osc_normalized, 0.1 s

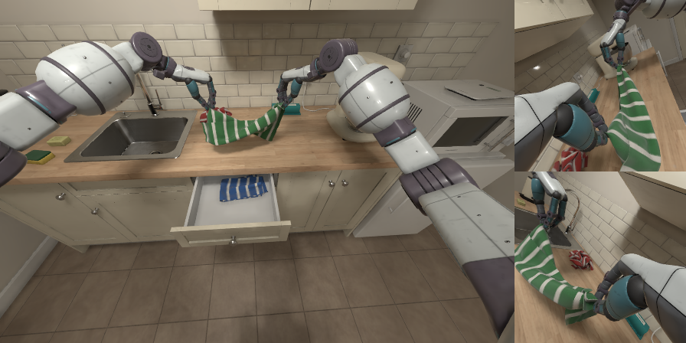R 902 -188 1141, 19 14 -97, 80 56 23, 0, tips 23 54 153, 30 74 154, 6 65 156. L 903 131 1142, 12 -19 -98, -46 86 -22, 0, tips 20 -48 154, 30 -67 155, 5 -61 154. Base. Head -5 45. Camera 196 -7 1447, 70 -6 -71, -9 -100 0

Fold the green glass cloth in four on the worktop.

[-0.006, 0.026, 0.065, 0.023, -0.018, 0.006, 1.00, 0.000, 0.000, 0.000, 0.000, 0.000, 0.000, 0.000, 0.000, 0.000, -0.006, 0.025, 0.068, -0.025, -0.004, 0.033, 1.00, 0.000, 0.000, 0.000, 0.000, 0.000, 0.000, 0.000, 0.000, 0.000, 0.000, 0.000, 0.000, 0.000, 0.000]
